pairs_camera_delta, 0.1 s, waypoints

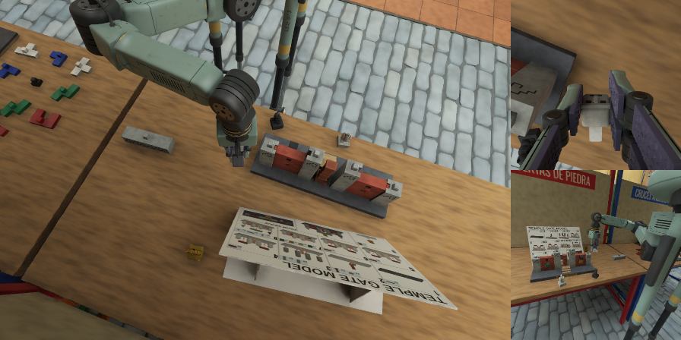R -42 -46 693, -2 33 94, -100 4 -4, 23. Base. Camera 761, 5 -36 -93

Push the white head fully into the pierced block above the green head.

position x=+12 y=-10 z=-26 rotation rx=-0.1 ry=-3.7 rz=-9.5 grip=-8 | base forward=-1 left=+0 turn_left=+0.0
